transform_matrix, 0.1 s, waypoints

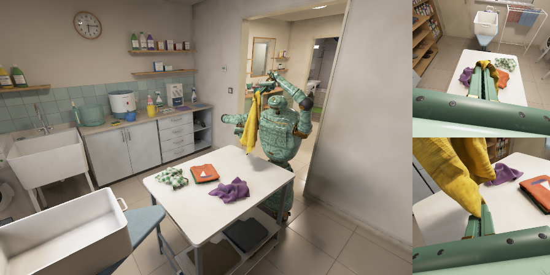R 531 -41 1000, 55 73 -42, 83 -55 13, 3. L 521 84 1393, 90 10 -42, 5 -99 -14, 3. Base. Camera 1607 931 1637, -54 -74 -40, -80 60 -2
right matrix: 0.132 0.828 0.545 0.531 0.417 -0.545 0.727 -0.041 0.899 0.131 -0.417 1.000; gripper: 0.003
left matrix: 0.432 0.049 0.901 0.521 -0.105 -0.989 0.105 0.084 0.896 -0.140 -0.422 1.393; gripper: 0.003
base: 0.000 0.000 0.000

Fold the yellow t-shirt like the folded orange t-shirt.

right matrix: 0.122 0.842 0.525 0.520 0.550 -0.498 0.671 -0.070 0.826 0.207 -0.524 1.031; gripper: 0.001
left matrix: 0.462 -0.086 0.883 0.513 -0.295 -0.954 0.061 0.111 0.837 -0.288 -0.466 1.383; gripper: 0.002
